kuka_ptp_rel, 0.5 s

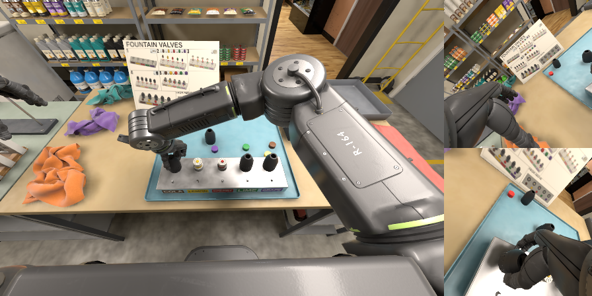R joints 99 -11 -106 89 82 -81 118, 405 156 85, -28 8 -96, 91 -28 -30, 43, tips 13 12 105, 20 68 105, 6 68 105, -9 36 47, -19 35 43. L joints 45 114 -24 124 103 -65 24, 382 402 307, 0 0 -100, -100 0 0, 81, tips 13 10 103, 18 -89 104, 3 -89 105, -11 -90 102, -24 -88 86. Torso joints 666. Base. Head -1 53. Camera 127 1 528, 60 -2 -80, -2 -100 0

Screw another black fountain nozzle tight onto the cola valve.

R: PTP_REL {A1 -6.35, A2 7.72, A3 6.49, A4 4.00, A5 -6.97, A6 10.35, A7 -53.24}
R: GRIP(56.3)
R: SET_thumb({thumb_x -1.0, thumb_y -6.9, thumb_z 0.1})
R: SET_index({index_x 0.1, index_y 5.3, index_z 0.0})
R: SET_middle({middle_x 0.0, middle_y 6.4, middle_z 0.0})
R: SET_ring({ring_x 1.2, ring_y -2.2, ring_z 4.4})
R: SET_little({little_x 0.1, little_y -1.7, little_z 4.0})
L: PTP_REL {A1 -0.36, A2 -0.21, A3 1.12, A4 -0.54, A5 0.41, A6 -0.79, A7 -0.16}
SET_torso({t1 -4.4})
